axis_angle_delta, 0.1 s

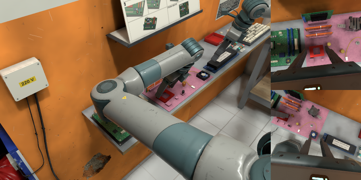R 500 -361 981, 33 9 -94, 26 -97 0, 39. L 568 -88 894, 36 1 -93, 4 -100 0, 83. Base. Camera 122 486 1533, 56 -50 -66, -68 -73 -2

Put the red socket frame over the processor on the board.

right position: 0.0 0.0 0.0
left position: 0.1 0.0 -0.3; rotation: 0.00 0.29 0.96 0.3
base: 0.0 0.0 0.0
